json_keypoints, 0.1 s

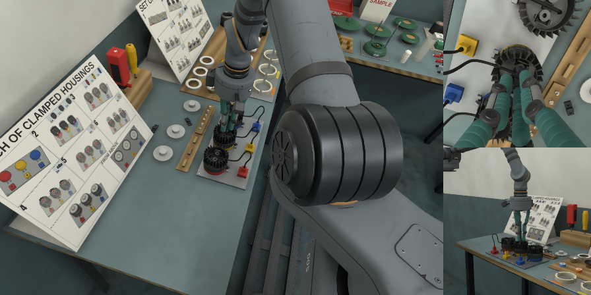R 362 -458 889, 0 0 -100, 42 91 0, 12. Base. Camera 272 131 1521, 10 -62 -78, -96 -28 10
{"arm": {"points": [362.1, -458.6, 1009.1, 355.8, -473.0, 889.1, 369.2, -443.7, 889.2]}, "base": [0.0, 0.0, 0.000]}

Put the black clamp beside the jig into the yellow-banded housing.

{"arm": {"points": [362.0, -457.1, 1000.1, 356.6, -467.7, 880.2, 366.8, -447.6, 880.1]}, "base": [0.0, 0.1, 0.000]}
